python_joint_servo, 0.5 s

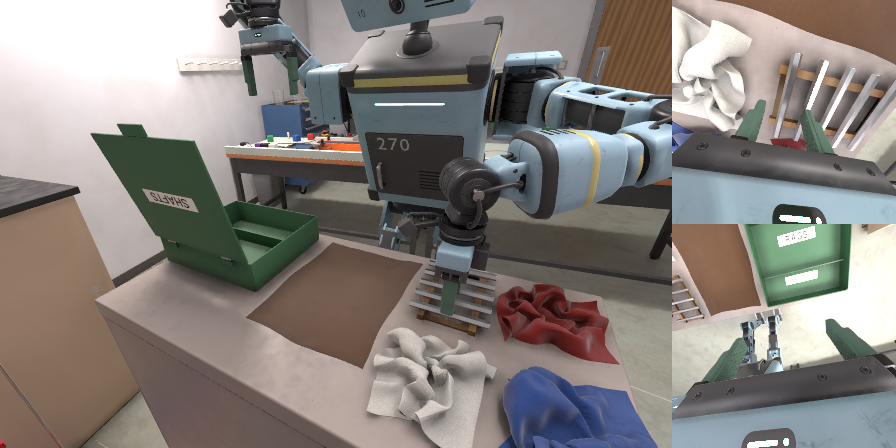R joints 19 134 39 119 141 -89 47, 338 -268 396, 0 0 -100, 0 -100 0, 110. L joints 109 42 -96 106 83 -81 -25, 480 186 57, 0 -1 -100, -100 1 0, 50. Torso joints 417. Base. Camera 946 226 420, -78 -44 -44, -47 88 -5
right.servo_j([0.327, 2.335, 0.672, 2.077, 2.453, -1.545, 0.814])
right.gripper.move(0.110)
left.servo_j([1.906, 0.725, -1.684, 1.854, 1.440, -1.410, -0.436])
left.gripper.move(0.050)
torso.move(0.417)
base.move(0.000, 0.000, 0.000)

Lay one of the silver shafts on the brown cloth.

left.servo_j([1.885, 0.716, -1.692, 1.842, 1.419, -1.395, -0.436])
left.gripper.move(0.032)
